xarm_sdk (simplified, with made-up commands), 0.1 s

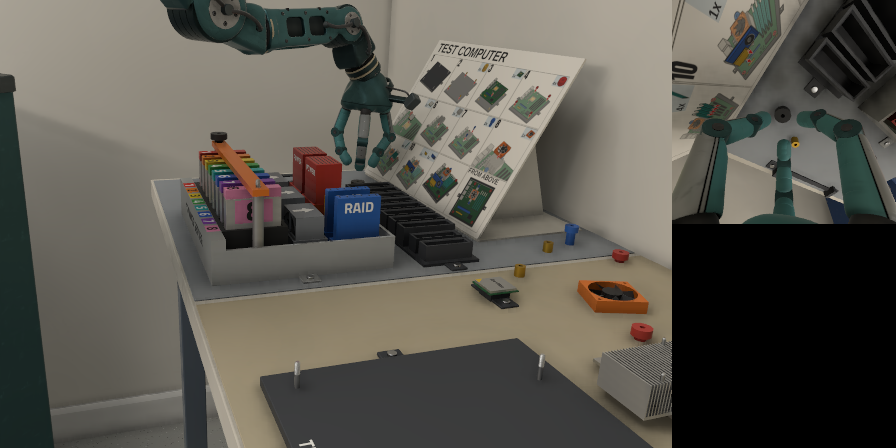R 587 -192 55, -5 4 -100, -81 58 7, 36, tips 0 -26 152, 23 13 153, -23 13 153. Base. Camera -515 -692 331, 85 42 -32, 45 -89 3
arm.set_servo_cartesian([587.1, -192.3, 55.2, 176.0, 0.2, -125.8])
arm.set_gripper_position(208)
arm.move_thumb(0.0, -26.4, 152.4)
arm.move_index(22.8, 13.2, 152.6)
arm.move_middle(-22.9, 13.2, 152.8)
base.move(0.0, 0.0, 0.0)

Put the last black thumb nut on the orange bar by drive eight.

arm.set_servo_cartesian([586.4, -190.2, 27.1, 176.0, 0.2, -125.8])
arm.set_gripper_position(207)
arm.move_thumb(0.0, -26.8, 152.6)
arm.move_index(23.6, 13.4, 152.9)
arm.move_middle(-23.4, 13.4, 152.9)
base.move(-0.3, 0.0, 0.0)
